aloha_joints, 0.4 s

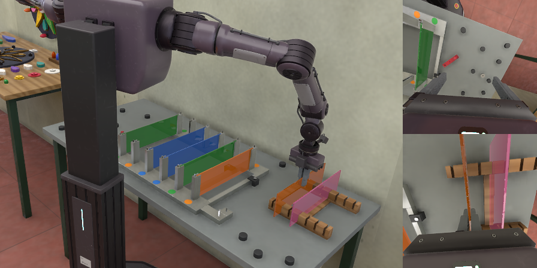R joints 70 77 -116 77 -44 5 -72, 353 -547 83, 0 0 -100, -25 -97 0, 4. L joints 112 77 -126 116 -75 -2 126, 384 356 267, 0 0 -100, 3 100 0, 110. Torso joints 866. Base. Camera -997 -835 891, 80 42 -44, 48 -87 6
[1.957, 1.336, -2.204, 2.027, -1.301, -0.035, 2.203, 1.00, 1.220, 1.343, -2.026, 1.340, -0.768, 0.088, -1.260, 0.04, 0.866, 0.000, 0.000, 0.000]

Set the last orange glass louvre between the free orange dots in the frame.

[1.958, 1.339, -2.204, 2.029, -1.301, -0.037, 2.202, 1.00, 1.307, 1.443, -1.974, 1.444, -0.899, 0.045, -1.289, 0.00, 0.866, 0.000, 0.000, 0.000]
